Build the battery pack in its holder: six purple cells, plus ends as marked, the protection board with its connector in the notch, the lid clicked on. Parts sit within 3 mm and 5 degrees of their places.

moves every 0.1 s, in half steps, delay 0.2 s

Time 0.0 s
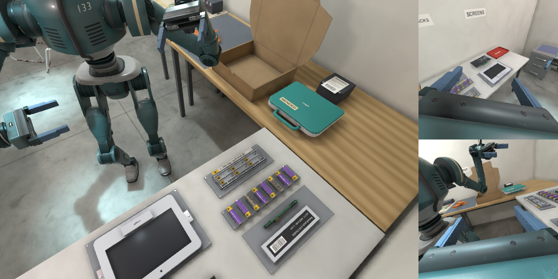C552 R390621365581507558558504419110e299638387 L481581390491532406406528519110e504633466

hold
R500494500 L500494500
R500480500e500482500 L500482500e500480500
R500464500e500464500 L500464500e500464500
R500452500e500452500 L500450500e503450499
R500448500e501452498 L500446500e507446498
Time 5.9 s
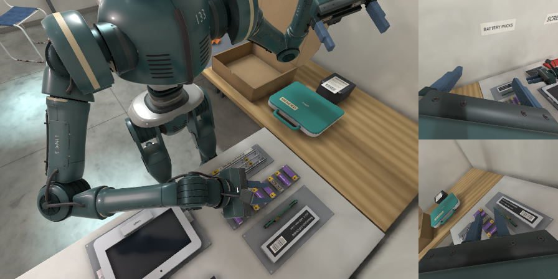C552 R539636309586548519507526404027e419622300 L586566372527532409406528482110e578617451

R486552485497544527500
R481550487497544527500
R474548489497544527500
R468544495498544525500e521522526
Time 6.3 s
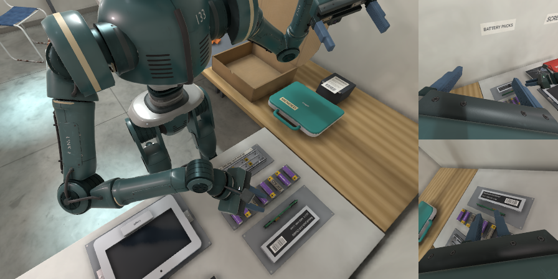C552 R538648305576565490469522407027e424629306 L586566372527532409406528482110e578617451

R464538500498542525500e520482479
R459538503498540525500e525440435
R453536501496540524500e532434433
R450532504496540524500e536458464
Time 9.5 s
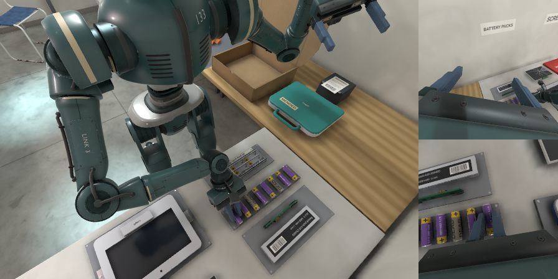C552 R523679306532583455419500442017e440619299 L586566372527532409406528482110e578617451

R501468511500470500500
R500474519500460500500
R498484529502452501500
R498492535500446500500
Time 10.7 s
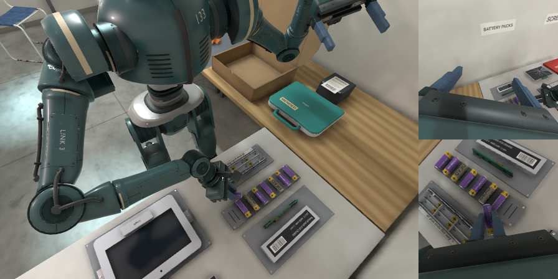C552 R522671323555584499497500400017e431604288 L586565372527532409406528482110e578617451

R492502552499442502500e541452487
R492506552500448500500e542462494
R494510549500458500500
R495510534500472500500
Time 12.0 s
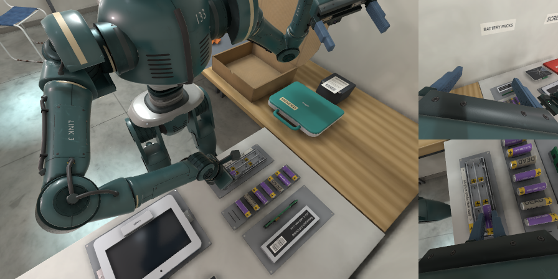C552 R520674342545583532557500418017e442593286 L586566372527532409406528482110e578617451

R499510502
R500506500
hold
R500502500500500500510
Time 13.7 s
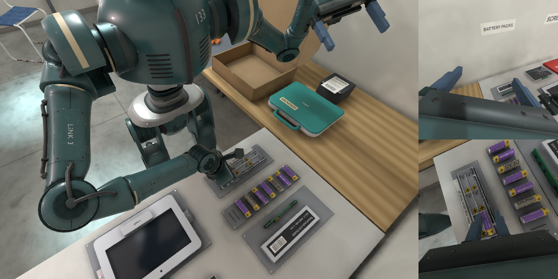C552 R523670341550584523542500409027e440597286 L586566372527532409406528482110e578617451

R536500476501554498500
R533500478501554498500
R531502479500556500500
R531502479498556499500e538536532
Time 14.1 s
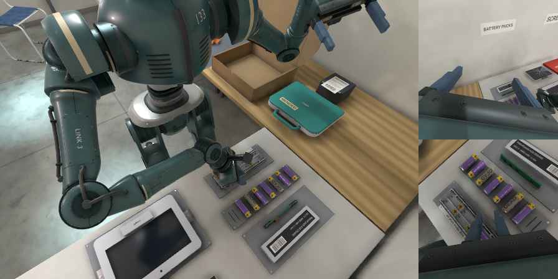C552 R532669335556583501501500400027e442606291 L586566372527532409406528482110e578617451

R531502479499556497500e543532534
R529502478499556497500e544530537
R526504479500556500500e548522538
R526504481500556500500e559502531
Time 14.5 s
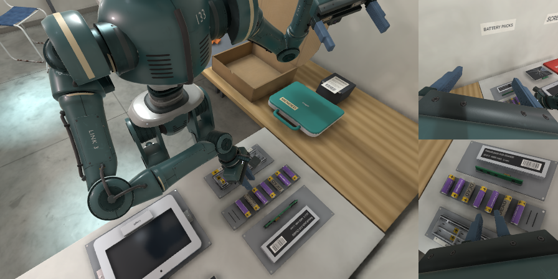C552 R538670330552583479461500408027e449614297 L586566372527532409406528482110e578617451

R526504481499554497500e567484525
R523504483499552497500e566476523
R517504487500540500500e550480520
R511502493500526500500e533486514
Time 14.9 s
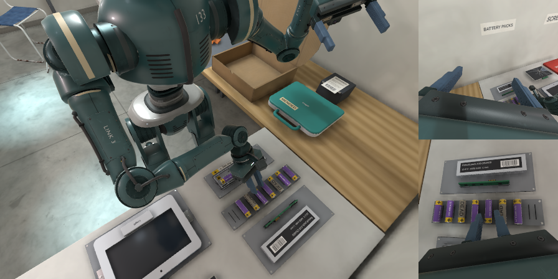C552 R543671326540583460429500430027e461615304 L586566372527532409406528482110e578617451

R504500495
R501500498
R498502499500500500500
hold
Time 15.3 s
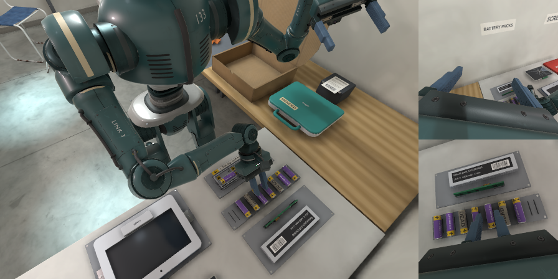C552 R545671325532583454418500443027e469612307 L586566372527532409406528482110e578617451

R500502500
R503512497e506492500
R506524494e513484498
R507528492e517480500
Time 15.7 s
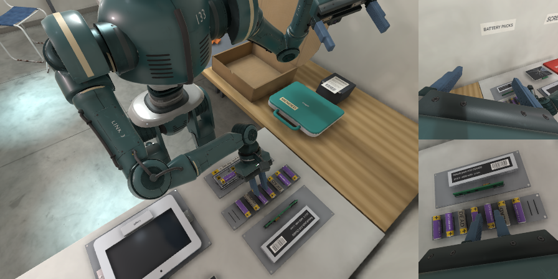C552 R545672324532583454418500443027e468612307 L586566372527532409406528482110e578617451

R506528494e515482499
R504520495500498500500e513484500
R501514496e511488499
R503506499e509488499
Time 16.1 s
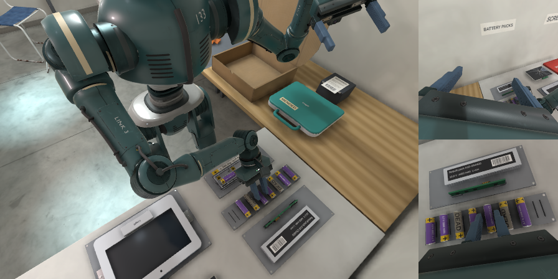C552 R546678323532583454418500443027e471609307 L586566372527532409406528482110e578617451

R502504501e507488498
hold
hold
hold
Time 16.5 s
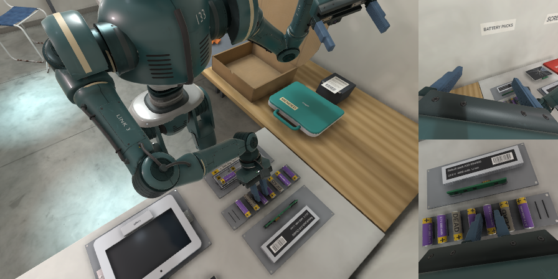C552 R547679323533583454418500442027e473606307 L586566372527532409406528482110e578617451

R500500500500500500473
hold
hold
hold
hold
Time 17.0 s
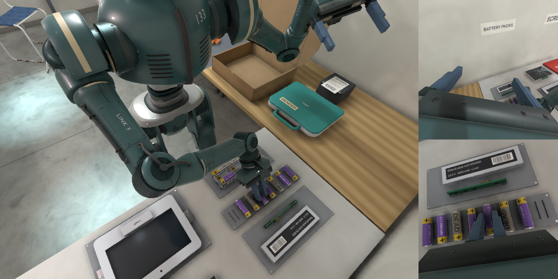C552 R547679323533583454418500442018e473606307 L586566372527532409406528482110e578617451

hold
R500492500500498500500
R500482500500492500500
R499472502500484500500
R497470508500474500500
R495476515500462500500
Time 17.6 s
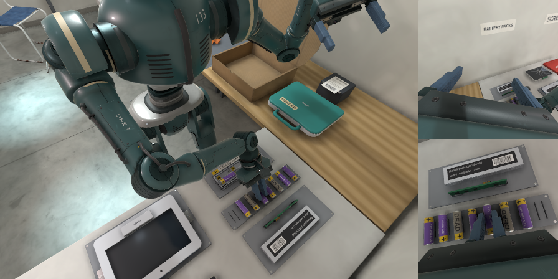C552 R547677323534583455420500440017e473605306 L586566372527532409406528482110e578617451

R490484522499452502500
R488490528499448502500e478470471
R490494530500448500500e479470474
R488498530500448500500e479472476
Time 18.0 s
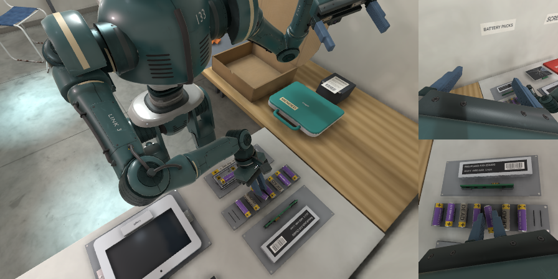C552 R546672326544583465438500422018e469600300 L586566372527532409406528482110e578617451

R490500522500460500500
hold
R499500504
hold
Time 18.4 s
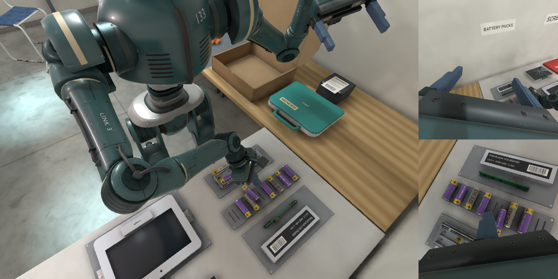C552 R543671332554582482468500405000e465595295 L586565372527532409406528482110e578617451

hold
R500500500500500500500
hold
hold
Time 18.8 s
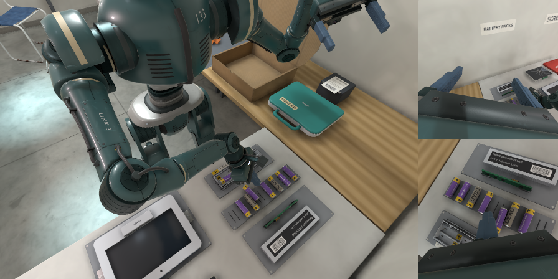C552 R543671332554582483470500405000e465594295 L586566372527532409406528482110e578617451

R496500499500506500526
R492500499500514500500
R487502502500526500500
R480502502500536500500
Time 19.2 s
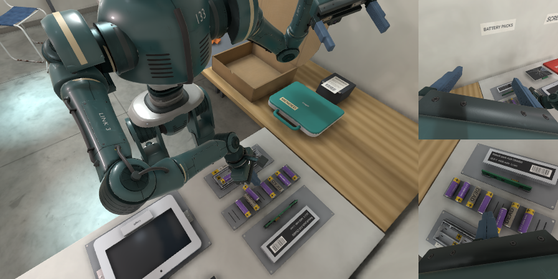C552 R543671332554582483470500405000e465595295 L586566372527532409406528482110e578617451

R476500502502540501500
R476500502502542501500e511522517
R476502502500542500500
R478502501500538500500
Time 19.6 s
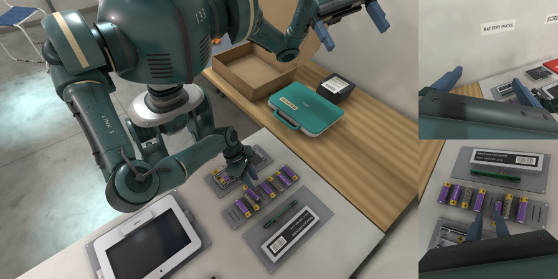C552 R540671332549582472451500413026e465600297 L586566372527532409406528482110e578617451

R482500502500530500500
R487500500499522502500
R494500500
hold
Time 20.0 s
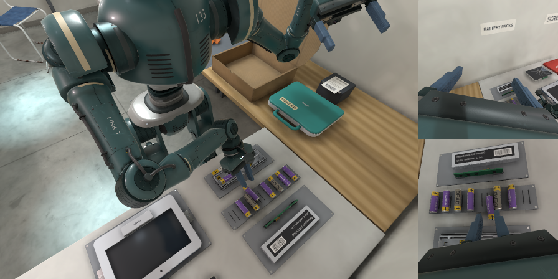C552 R535671333539583460427500431026e467604301 L586566372527532409406528482110e578617451

hold
R501514496
R505526493
R505532493
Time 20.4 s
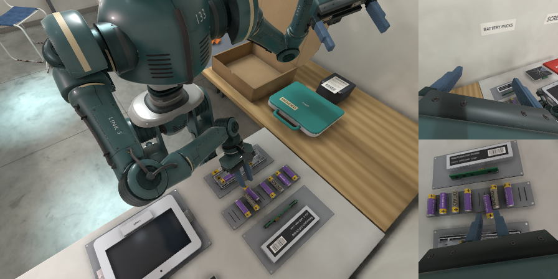C552 R534671333536583458424500435026e468605302 L586566372527532409406528482110e578617451

R504530495501498498500
R504524495
R502516494
hold
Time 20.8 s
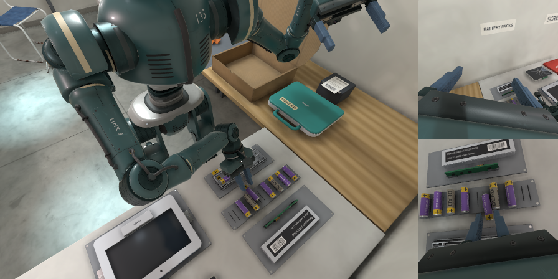C552 R535676331536583458424500435026e467608303 L586566372527532409406528482110e578617451

R500504500
hold
R500500500500500500474
hold
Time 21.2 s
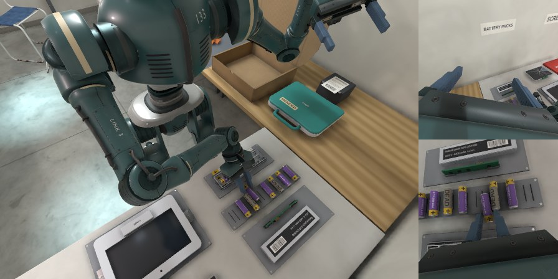C552 R535679331537583458425500434026e467608303 L586566372527532409406528482110e578617451

hold
hold
hold
hold
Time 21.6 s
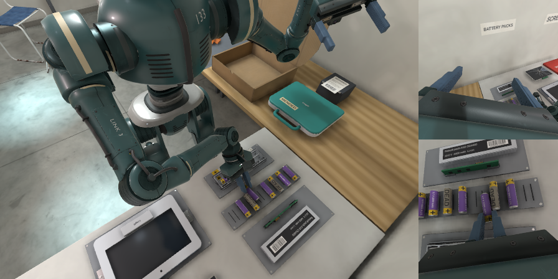C552 R535679331537583458425500434017e467608303 L586566372527532409406528482110e578617451

R499494502
R499486504
R498474506
R498468506e508480494
R498470506
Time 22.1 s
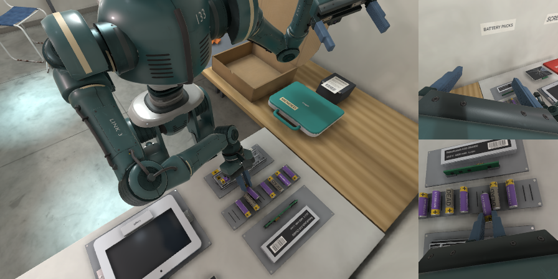C552 R535678331537583458425500434017e467608303 L586566372527532409406528482110e578617451

R499480504
R499490502
hold
hold
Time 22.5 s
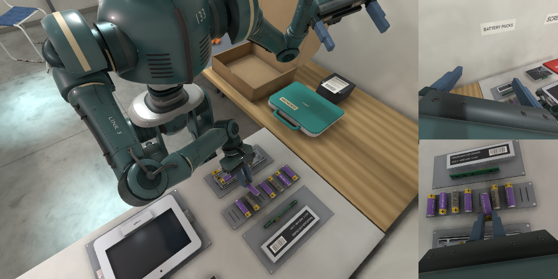C552 R535672332537583458425500434017e468605302 L586566372527532409406528482110e578617451

hold
R499500504499492502500
R500500506499482502500
R499498510500466500500
R495498513502454501500
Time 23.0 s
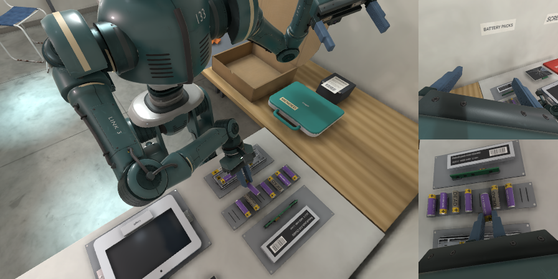C552 R534672332537583459426500433017e468604301 L586566372527532409406528482110e578617451

R495498515500446500500
R495498520500440500500
R495498521499440502500e480458472
R493498519499442502500e485456476
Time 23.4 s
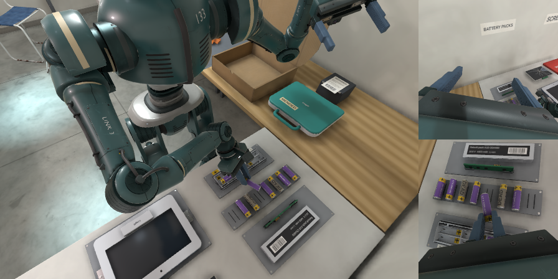C552 R534672335548583472449500414017e464600296 L586565372527532409406528482110e578617451

R492500518499442502500e488456479
R491500520502442501500
R490500522502442501500e486472487
R491500525501442503500e482488490
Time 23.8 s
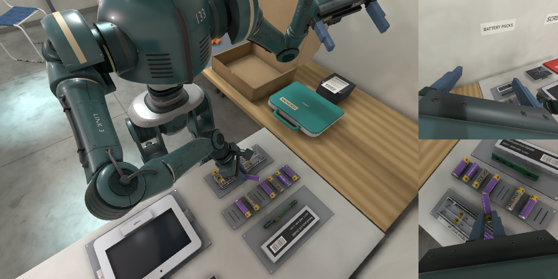C552 R533671339555583494490499400017e460592291 L586566372527532409406528482110e578617451

R490502524499440502500e486488491
R489504526500440500500e503478497
R490510524500450500500e518478504
R493516521500464500500
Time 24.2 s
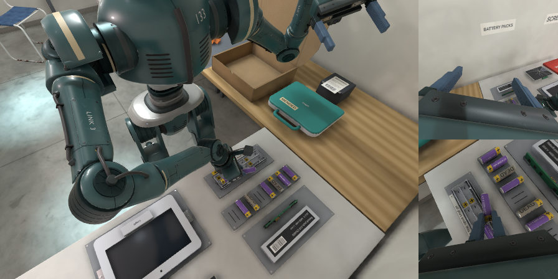C552 R531671344553584515526500404017e457587289 L586565372527532409406528482110e578617451

R495518513500478500500
R496516505
R498510499
hold
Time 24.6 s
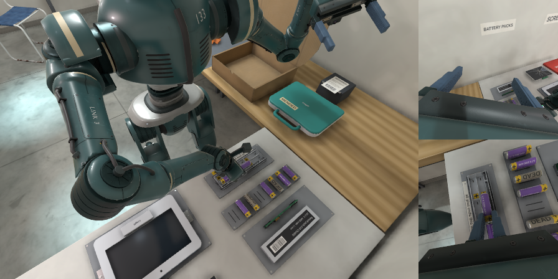C552 R529674349546583532557500418017e461583290 L586566372527532409406528482110e578617451

R500500500
hold
hold
R499504502
R499506502
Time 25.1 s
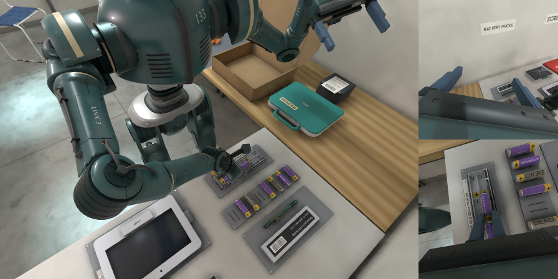C552 R529675349545583532557500418017e461584290 L586566372527532409406528482110e578617451

R501506503
R502506501
R500504500
R500502500498500499510
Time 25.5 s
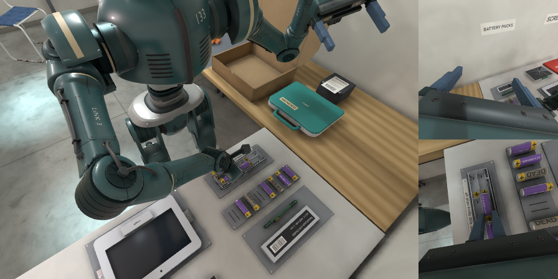C552 R529676349545583532557500418017e461585290 L586566372527532409406528482110e578617451

R500500500500500500506
R500500500500500500500
hold
hold
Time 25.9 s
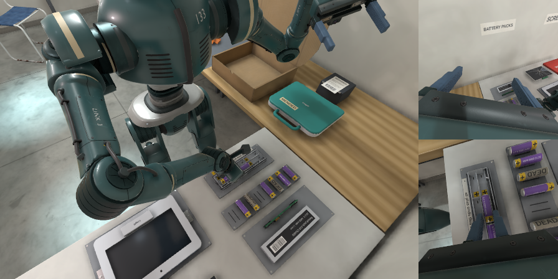C552 R529677349545583532557500418023e461586291 L586566372527532409406528482110e578617451

hold
R498492499500502500500
R501482498500506500500
R509468499500516500500
R522462497500526500504
R540470495501536498500e496528505
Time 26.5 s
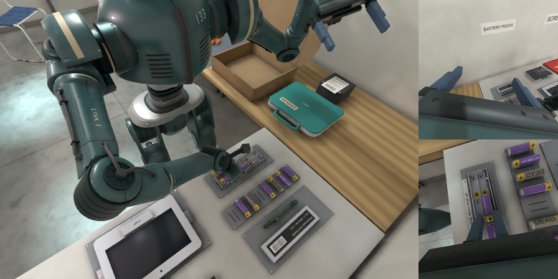C552 R529676349546583531556500417023e460586290 L586566372527532409406528482110e578617451

R554482491501546496500e507544515
R558492492501550496500e517550523
R558498491501552498500
R556500492501554498500
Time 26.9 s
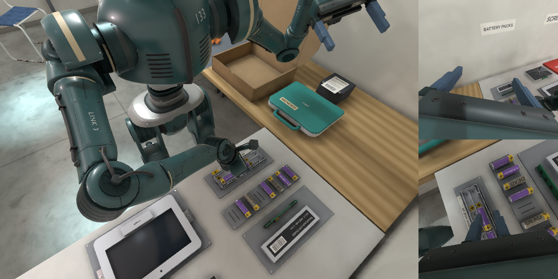C552 R535669348552583521538500408027e459591291 L586565372527532409406528482110e578617451

R551500492501554498500
R549500492499556497500
R549500492499556497500e546534552
R548502491499556497500e549528555
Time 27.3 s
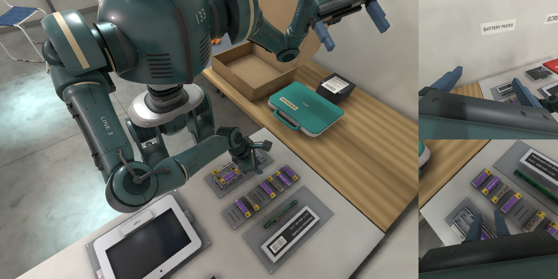C552 R548669345556583498496500400027e465601298 L586566372527532409406528482110e578617451

R546502490499556497500e547524559
R543504492499556497500e547522565
R541504493499554497500e550514568
R541504493499554497500e557494568
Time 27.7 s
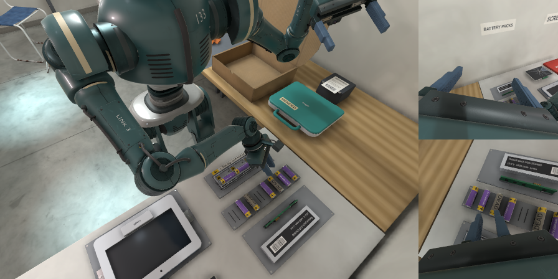C552 R558670343551582475456500410027e475608309 L586566372527532409406528482110e578617451

R539504492499552497500e554488570
R530500493499538497500
R516502497500524500500
R507500498500512500500
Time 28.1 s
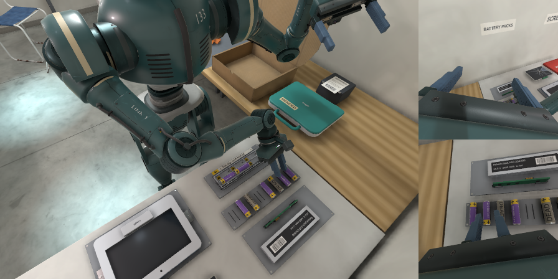C552 R566671341539581456425500434027e486608324 L586566372527532409406528482110e578617451

hold
hold
hold
L500504500
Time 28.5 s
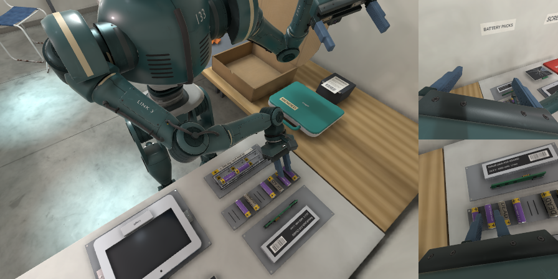C552 R569671341533581452418500443027e489608329 L586566372527532409406528482110e578617451

R500498500e499506496 L500510500e498512499
Re501512492 L500520500e500520500
R500500500e501516490 L500528500e502526501
Re503518491 L500528500e502528501
R500500500e503516492 L500524500e502524501
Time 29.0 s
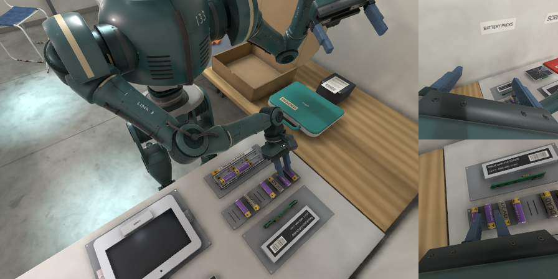C552 R569671341533581452418500443027e489609329 L586567372527532409406528482110e578619451

R500502500e502510494 L500516500e502516501
hold
hold
hold
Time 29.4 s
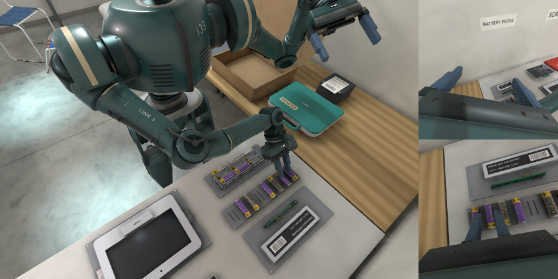C552 R569671341534581452418500442027e490612327 L586573372527532409406528482110e578624451

R500500500
hold
R500504500502500501500
R503516497507500505500
R504528495510500508500
R505532493510500508500
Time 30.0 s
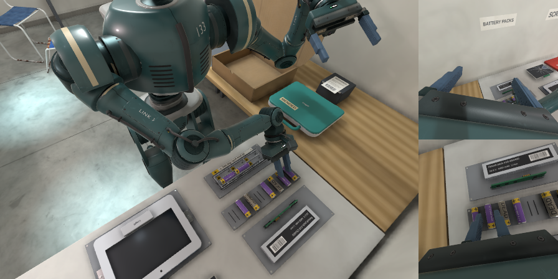C552 R569672341533582453418500442027e490612327 L586573372527532409406528482110e578624451

R505528493507500505500
R504520495
R503512497
R503506499
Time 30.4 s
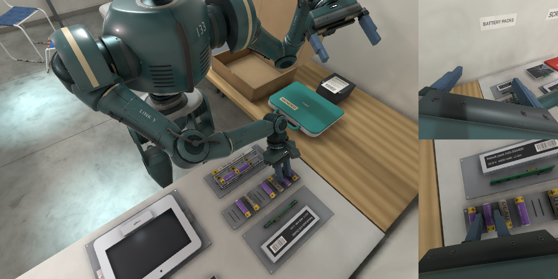C552 R570677340529586458418500443027e490614328 L586573372527532409406528482110e578624451

R501504498
hold
hold
R500500500500500500473
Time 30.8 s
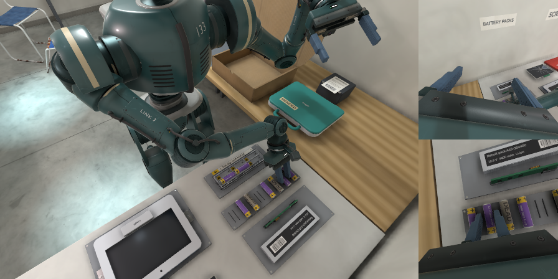C552 R570679339529586458418500443027e490615329 L586573372527532409406528482110e578624451

hold
hold
hold
hold
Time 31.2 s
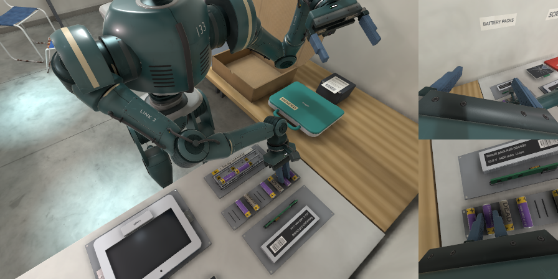C552 R570679339529586458418500443018e490615329 L586573372527532409406528482110e578624451

hold
R500492500500496500500
R499482502500492500500
R497472503500484500500
R495470507500474500500
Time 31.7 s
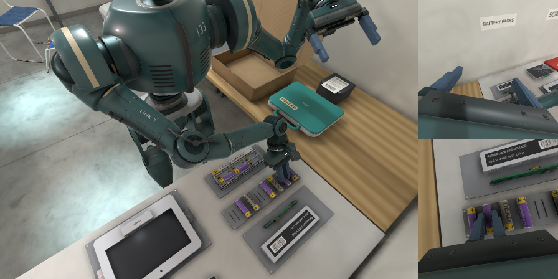C552 R570678339530586459419500441017e489614329 L586573372527532409406528482110e578624451

R490476511499462502500
R485484518499452502500
R479490523500448500500
R477494524502446501500
